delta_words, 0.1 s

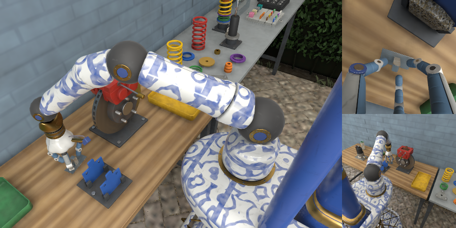R -372 749 532, 0 100 1, -56 0 -83, 45, tips 0 -37 147, 25 14 147, -24 14 146. Base. Camera 780, -1 70 71, 100 2 0

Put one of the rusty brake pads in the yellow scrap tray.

R up 3 open 1t500504500i502501500m498501500 B500500500
